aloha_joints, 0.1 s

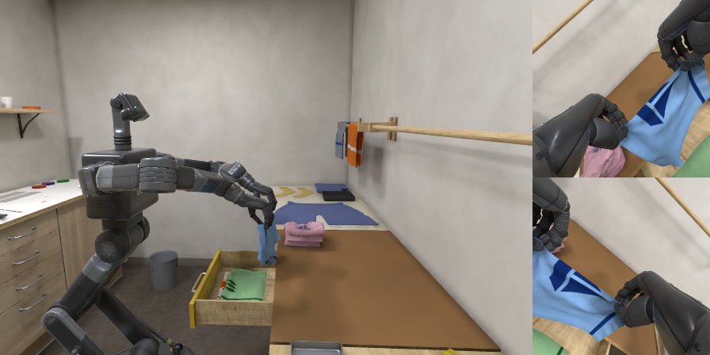R joints 101 33 -109 106 40 -63 88, 563 -89 1007, 26 2 -97, 96 7 26, 0, tips 17 44 122, 22 58 125, 4 58 125, -13 53 122, -28 55 110. L joints 77 39 -77 106 39 -63 56, 565 92 1008, 25 -8 -97, -93 27 -26, 0, tips 17 -44 122, 21 -59 125, 4 -57 125, -12 -53 122, -27 -55 109. Torso joints 322. Base. Camera 656 -1221 1390, -7 98 -18, 100 7 -1
[1.336, 0.679, -1.341, 1.842, 0.679, -1.101, 0.981, 0.00, 0.017, -0.044, 0.122, 0.021, -0.059, 0.125, 0.004, -0.057, 0.125, -0.012, -0.053, 0.122, -0.027, -0.055, 0.109, 1.767, 0.577, -1.896, 1.853, 0.695, -1.096, 1.534, 0.00, 0.017, 0.044, 0.122, 0.022, 0.058, 0.125, 0.004, 0.058, 0.125, -0.013, 0.053, 0.122, -0.028, 0.055, 0.110, 0.322, 0.000, 0.000, 0.000]

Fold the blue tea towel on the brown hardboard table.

[1.339, 0.678, -1.339, 1.827, 0.683, -1.091, 0.969, 0.00, 0.017, -0.056, 0.117, 0.020, -0.048, 0.121, 0.004, -0.053, 0.123, -0.012, -0.053, 0.122, -0.027, -0.055, 0.109, 1.766, 0.568, -1.893, 1.835, 0.697, -1.091, 1.527, 0.00, 0.017, 0.055, 0.117, 0.021, 0.048, 0.122, 0.004, 0.054, 0.123, -0.013, 0.053, 0.122, -0.028, 0.056, 0.110, 0.322, 0.000, 0.000, 0.000]
